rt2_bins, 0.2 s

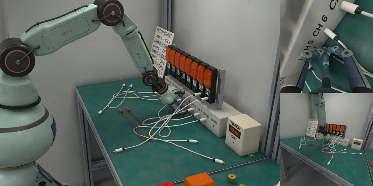R 671 40 19, 65 -5 -76, -76 -8 -64, 6, tips 0 -7 145, 11 5 146, -12 5 146. Base. Camera 23 -1136 681, 32 86 -40, 94 -35 -2

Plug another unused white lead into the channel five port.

0 128 128 128 128 128 128 255 128 129 128 126 127 127 128 128 128 128 128 128
